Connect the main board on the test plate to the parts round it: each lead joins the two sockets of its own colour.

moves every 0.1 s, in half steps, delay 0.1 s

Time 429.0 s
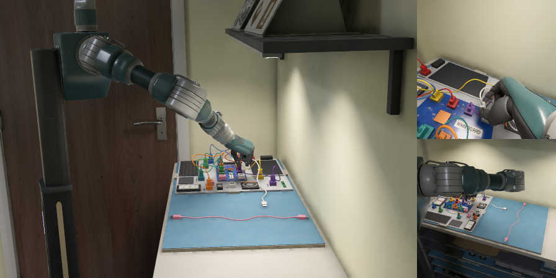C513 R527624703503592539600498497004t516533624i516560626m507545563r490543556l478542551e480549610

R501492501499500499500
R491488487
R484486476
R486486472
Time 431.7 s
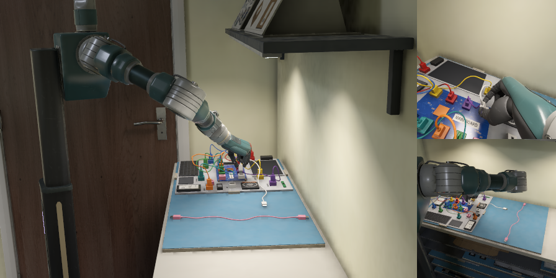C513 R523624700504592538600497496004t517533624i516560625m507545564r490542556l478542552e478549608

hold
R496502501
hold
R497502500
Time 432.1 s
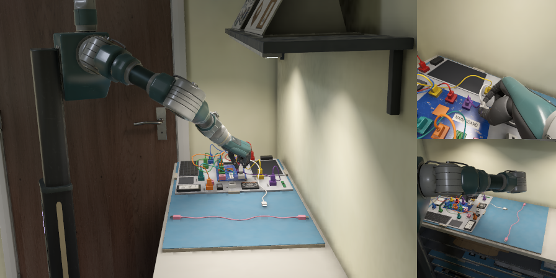C513 R523625700504592538600497496004t517533624i516560625m507545564r490542556l478542552e478549608

R497502500490498501500t499507498i501492498l501500500e509492510
R497502497479498500500
R497502497473496500500t499509497i501490497m500500499
R497502497472496498500t500511497i502488496r500501500
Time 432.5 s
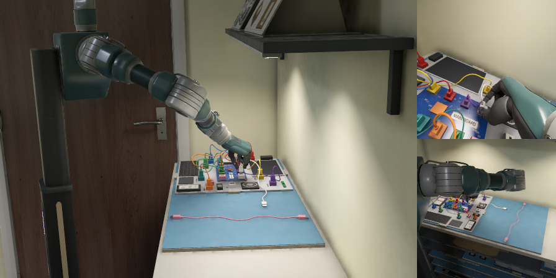C513 R523625699504595530600497497004t517533624i516560625m507545564r490542556l478542551e480548610

R496502496472496498500t500512496i502487495
R497502494475496499500t500514496i503485495r500501499
R499502496483496499500t500516495i503484494l500500499
Ri503483494
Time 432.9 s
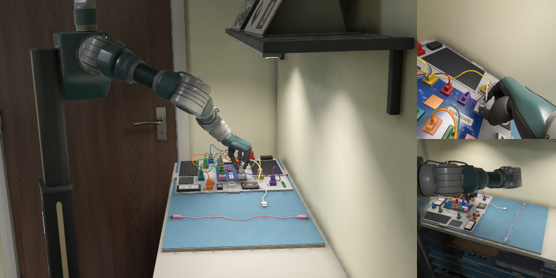C513 R523625698504599513600496502003t517534624i516559625m507545563r490543556l478542551e483547615

hold
hold
R496502498503500500500t501520493i503480492
R496502498506498500500t502530486i505470485r500500501l501500501
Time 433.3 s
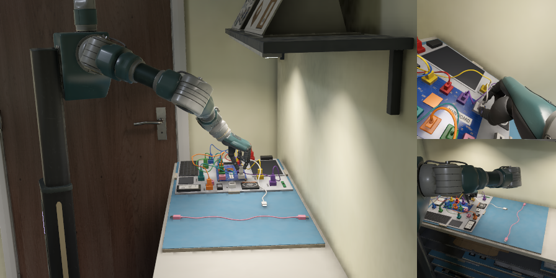C513 R523625698504599512600496502003t517534624i517559625m507545563r490543556l478542551e484547616

R497504497t502533485i505468483e499494493
R497508497i505467482
R496510498499500499500t503532485r500500499
R494514500499500496500l500500499
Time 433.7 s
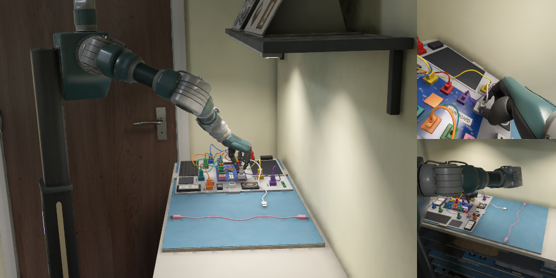C513 R523625698504599514600496503002t516535624i516559625m507545563r490543557l479542551e483547614

R496516498
R495518497
R493518495497500494500
R493514495499500490500
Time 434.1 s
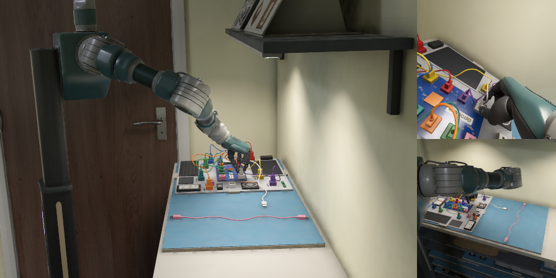C513 R523627698506599514600493503002t516535624i516559625m507545563r490543556l478542551e483548615

R497514497498500504500
R501514499498500518500
R499516501498500507500
R491516502499500487500
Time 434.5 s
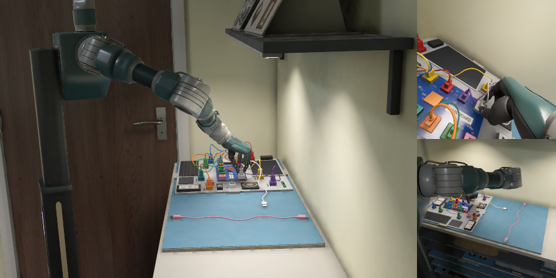C513 R524627697503599514600497503002t516535624i516559625m507545563r490543556l478542550e483548615

R494516500500500497500
R501516499498500515500
R497516497498500507500e503496503
R492516497498500489500
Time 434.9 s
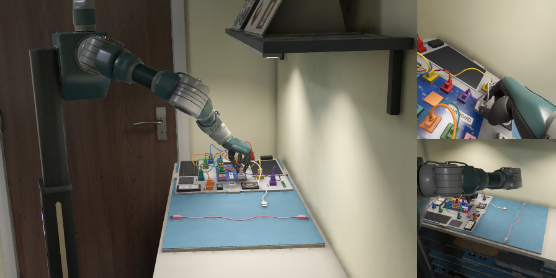C513 R524627697503599514600497503002t516535624i516559625m507545563r490543556l478542550e483548615

R492518497499500490500
R496518498498500504500
hold
hold
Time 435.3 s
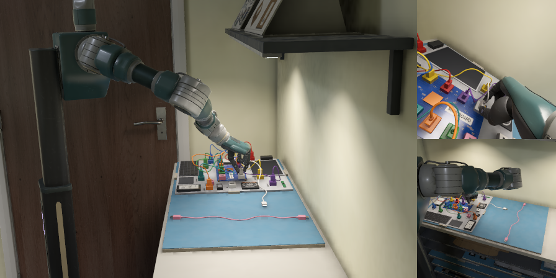C513 R523627697506599515600493503002t516535624i516559625m507545563r490543556l478542550e483548615

hold
R496508498t502525489i505473488
R496498501500500500500t501518494i503481493m500500499
R496494501t500513496i502485495
R497492500t500510497i502488496
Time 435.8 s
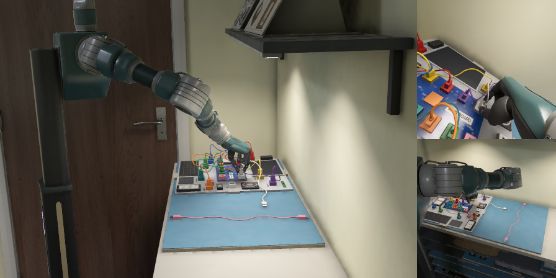C513 R523627698506599514600494503002t516535624i516560625m507545563r490543556l478542550e483548615

Rt500506498i501492497
Rt500504499i501494498m500500502r499499501l500500501
Rm500499503r500499502l501499502
Rt500504499i501494499m500499504r500499503l501499503
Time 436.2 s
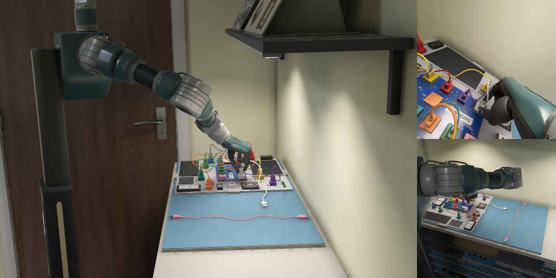C513 R523627697506599514600493503004t516533624i516560625m507545563r490543556l478542551e483548614

Rt500503499i501496499m500500502l500499501
Rt500501500i500498500m500501499r500500499l500500499
Rt500499500i500500499m500500498
Rt500499500i500501500m500500498
Rt500498500i500502500l500501499
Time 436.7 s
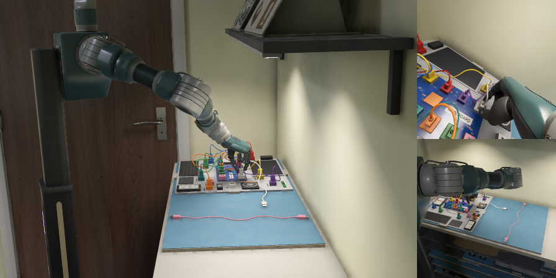C513 R523626697506599515600493503006t516532624i516561626m507545564r490542557l478541552e483548614

Rt500497500i499502500
Rt500496500i499504500m500500501r500500501l500500501
Rm500500504r500498503
Rm500499504r500498506l501498505
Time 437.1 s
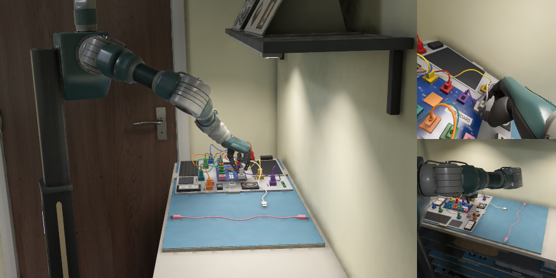C513 R523626697506599515600493503011t516529624i515565626m507545564r490542557l478541552e483547614

Rm499499507r500500504l500499503
Rt499499500r500500503l501499505
Rm499500505r500500502l500499504
Rm500500502r500499503l501499504
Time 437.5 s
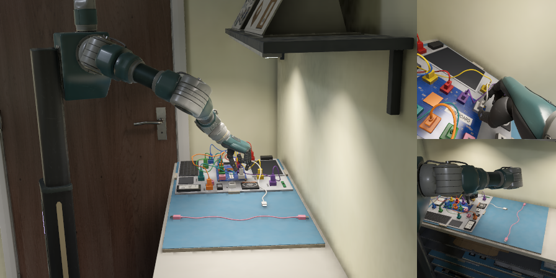C513 R523626697506599515600493503012t515528624i515567626m506543571r490541562l479540556e483548614

R496496501i500500499m500500502l500500502
R496492501m500500502r500500502
R499474501
R499452501496500501500
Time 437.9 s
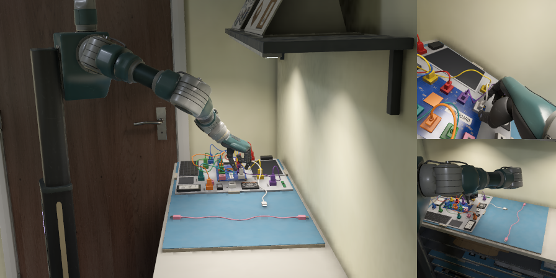C513 R523625697506599514600493503013t515527624i515567625m506543574r490540565l479539559e483547614

R499422499487502501500e514458501
R502402493477502499500e519446507
R505394485470504500500e519446510
R506398473467504500500e515446505
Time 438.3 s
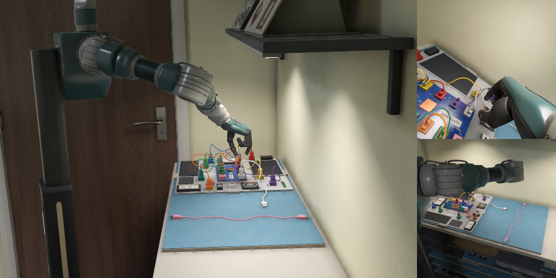C513 R524609696506600504600493503013t515527624i515567625m506543574r490540566l479539559e485540614

R510412454465504499500
R515432433463504501500
R519462416462504502500
R521492406460504501500
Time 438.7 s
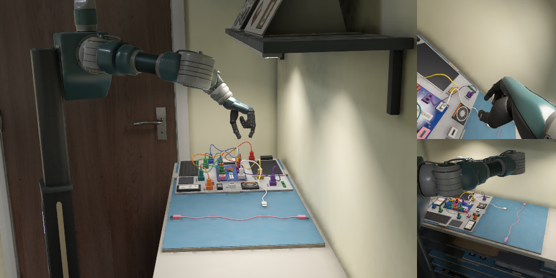C513 R527592684506598479600495502013t515527624i515567625m506543574r490540566l479539559e487530613

R522520405462504499500e488496478
R521536409462504499500e492498485
R519550416463504501500
R517562423463504501500
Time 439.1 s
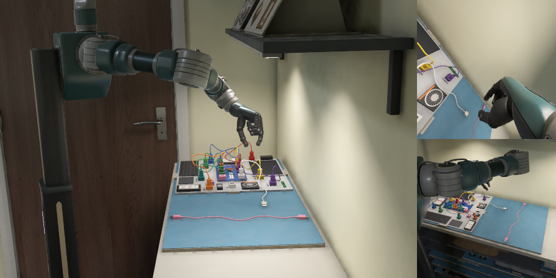C513 R531597663504588453600495500013t515527624i515567625m506543574r490540566l479539559e485528609

R514574429465502499500
R513578434467502500500
R513580443472502498500
R511576452477502499500e506534524
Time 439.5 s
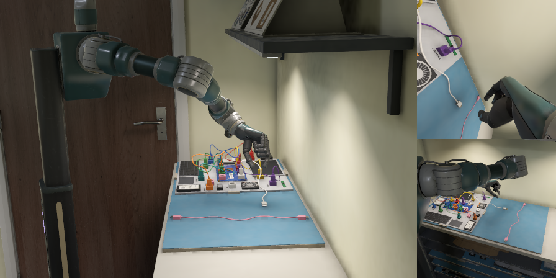C513 R535612647502574433600496499013t515527624i515567625m506543574r490540566l479539559e485534611

R506566462486500499500e503528519
R503554470494500500500e501524513
R501540477
R501526486500500500500
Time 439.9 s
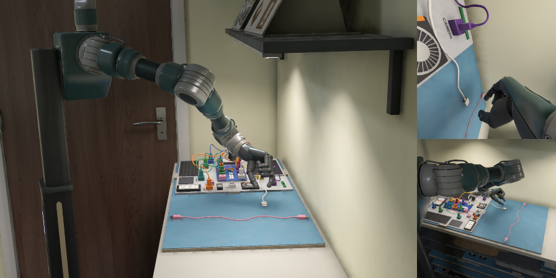C513 R537625639501568426600496499013t515527624i515567625m506543574r490540566l479539559e486540615

R500512494
hold
hold
hold
hold
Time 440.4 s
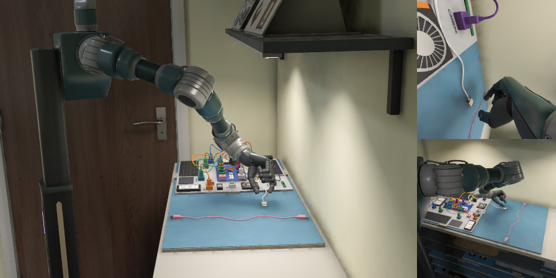C513 R537628638501568427600496499013t515527624i515567625m506543574r490540566l479539559e485542615

hold
R499496501
hold
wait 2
R497514505
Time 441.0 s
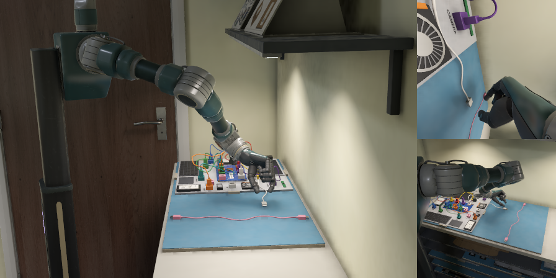C513 R537628638501568427600496499013t515527624i515567625m506543574r490540566l479539559e485542615

R497530511500500503500
R498538513501500504500
R498534510
R498526504
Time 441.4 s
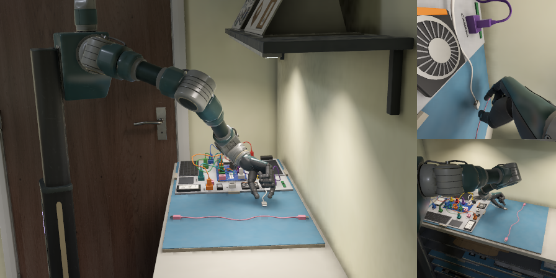C513 R537634639500568427600499498013t515527624i515567625m506543574r490540566l479539559e486545618

R497516503500500500500
R496508501
hold
R499498501
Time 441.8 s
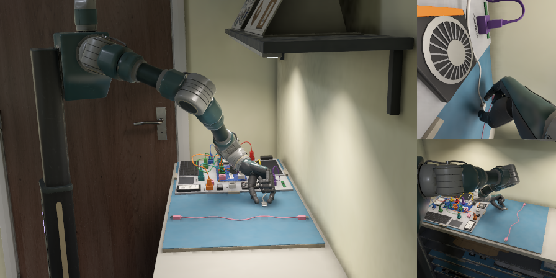C513 R537637640500568427600499498013t515527624i515567625m506543574r490540566l479539559e486547620

Rt500503500i500499500
Rt500505500i500496500
Rt500505500
Rt500505500i500496500
Rt500504500i500496500
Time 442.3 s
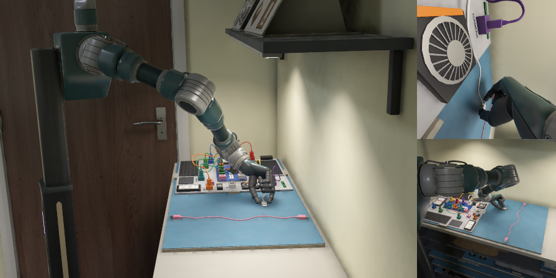C513 R537637640500568427600499498007t515531624i515564625m506543574r490540566l479539559e486547620

Rt500504500i500496500
Rt500501500i500499500
Rt501505498i501496498m500500499
Rt501509497i501492497m500500497r500500497l500500498
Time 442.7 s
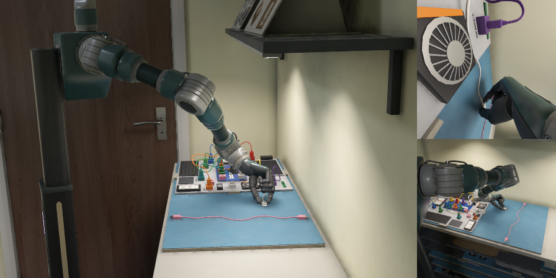C513 R537637640500568427600499498004t515533625i515562626m506543574r490540566l479539559e486547620

Rt501511496i502489497l501500497
Rm500500497
Rm500500497r500500497l501501498
Rm500500497l501500498
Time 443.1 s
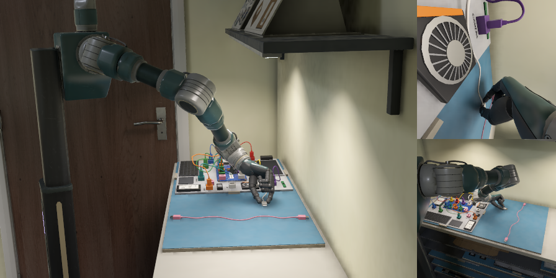C513 R537637640500568427600499498002t515535624i516561625m506543571r490540563l479539557e486547620

Rm500500497r500500497l500500498
hold
Rm500500497r500500497l500500498
hold
Rt501507498i501492498
R497496500t500502499i500497499m500500501r500500501l500500501
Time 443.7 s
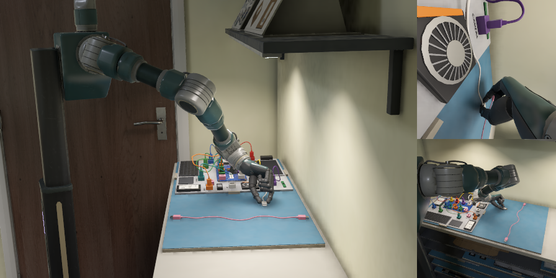C513 R537637640500568427600499498002t515535624i516561625m506544566r491540558l479540553e486547620

R496492501t500499500i500501500m500500502
R497474500t500499500i500501500
R497458500t500499500i500502500e502472485
R497458497t500498500i500502500
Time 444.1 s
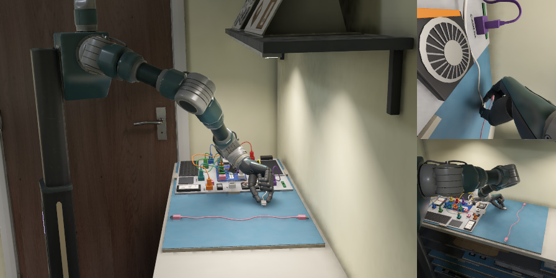C513 R537635640500568427600499499005t515533624i516563626m506543567r491540559l479540554e486546619

R497472497t500496500i500504500
R497488497t500496500i500503500m500500501r500500501l500500501
Rt500496500i499502500m500500502r500500503l500500502
Rm500500502r500500504l500500503
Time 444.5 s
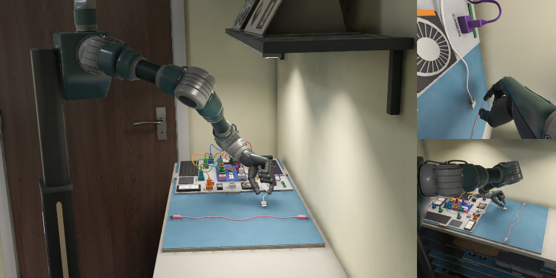C513 R537629639500568427600499499010t515530624i516566626m506544568r491540560l479540554e486542616

Rm500500502
Rm500500502r499501503l500500502
R499500501500502500500m500500502r499500502l500500502
R499512501500506500500m500500502r500500502
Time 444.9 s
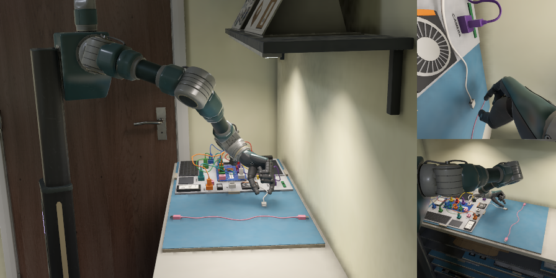C513 R537629639500568427600499498012t515528624i515567626m506543570r491540564l478540557e486542616

R498524504500508500500m500500502
R498530504500508500500m500500502r500500501
R499530501500506500500m500500502l501499501
R499522501
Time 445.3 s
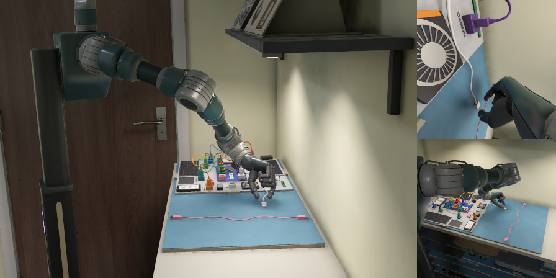C513 R537634639496568427600499494012t515528624i515567626m507543572r490540566l478540559e486545620

R497514500
hold
hold
R497498503
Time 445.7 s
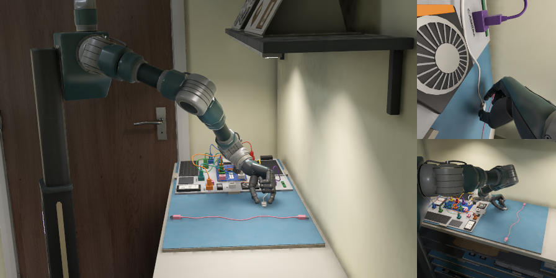C513 R537637639495568427600499492012t515528624i515567626m507543574r490540566l479539560e486548621

Rt500503501i500494500
hold
Rt500504500i500494500
Rt500506500i501494500
Rt500506500i501494500
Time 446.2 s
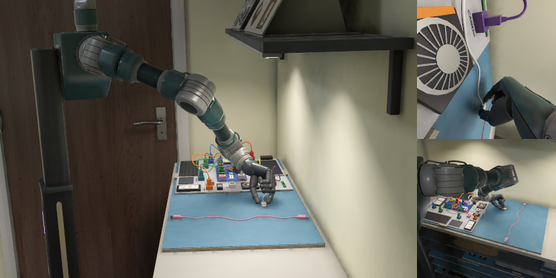C513 R537637639495568427600499492007t515531625i515561626m507543574r490540566l479539560e486548621

Rt500501499i500497499
Rt501505498i501493498r500500499l500500499
Rt502510496i502490496m500500497r500500497l500500497
Rt502513496i502489496l501500497
